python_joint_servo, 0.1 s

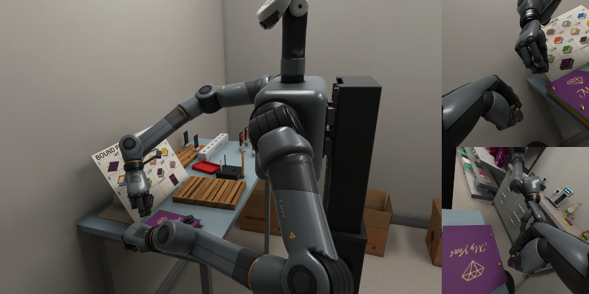R joints 84 22 -102 58 -35 59 85, 499 117 113, -1 0 -100, -56 83 0, 5, tips 17 35 124, 24 56 124, 6 58 125, -14 43 56. L joints -29 47 -19 125 -9 -19 57, 453 239 73, 39 -26 -88, -90 6 -42, 6, tips 17 -34 123, 24 -55 124, 6 -57 124, -14 -42 56. Torso joints 736. Base. Camera -21 820 639, 31 -88 -35, -95 -31 -5
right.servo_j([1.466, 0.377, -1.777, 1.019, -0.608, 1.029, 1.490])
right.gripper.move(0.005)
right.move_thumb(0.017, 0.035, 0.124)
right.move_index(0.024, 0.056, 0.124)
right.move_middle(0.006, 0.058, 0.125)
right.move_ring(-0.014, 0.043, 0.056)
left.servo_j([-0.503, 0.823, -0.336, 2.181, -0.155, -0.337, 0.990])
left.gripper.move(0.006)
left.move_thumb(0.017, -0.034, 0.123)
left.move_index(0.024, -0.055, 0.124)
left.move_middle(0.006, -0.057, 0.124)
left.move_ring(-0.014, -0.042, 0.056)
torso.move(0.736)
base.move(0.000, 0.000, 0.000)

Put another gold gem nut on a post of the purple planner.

right.servo_j([1.445, 0.389, -1.783, 1.036, -0.619, 1.011, 1.477])
right.gripper.move(0.000)
right.move_thumb(0.018, 0.053, 0.118)
right.move_index(0.023, 0.049, 0.121)
right.move_middle(0.006, 0.046, 0.119)
left.gripper.move(0.000)
left.move_thumb(0.019, -0.050, 0.117)
left.move_index(0.024, -0.047, 0.120)
left.move_middle(0.006, -0.049, 0.121)
left.move_ring(-0.013, -0.043, 0.056)
